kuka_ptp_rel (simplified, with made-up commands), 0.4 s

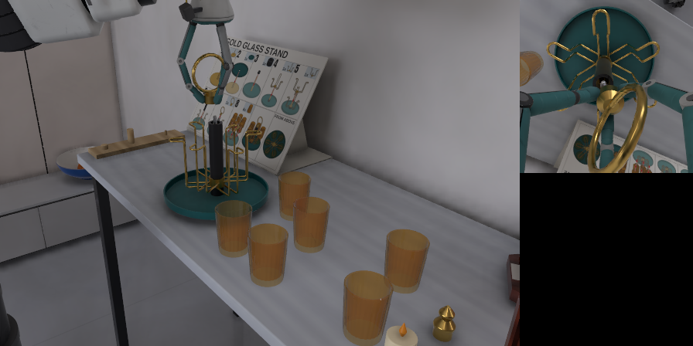R joints 121 69 -105 136 103 -90 8, 430 -271 225, 1 1 -100, 53 85 1, 20, tips 0 -14 198, 17 10 199, -14 9 199. Torso joints 313. Base. Camera -396 -708 482, 84 34 -41, 38 -92 1

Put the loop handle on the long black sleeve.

PTP_REL {A1 -0.65, A2 0.17, A3 -0.02, A4 0.22, A5 -0.51, A6 0.35, A7 0.07}
GRIP(23.4)
SET_index({index_x -1.3, index_y 0.0, index_z -1.4})
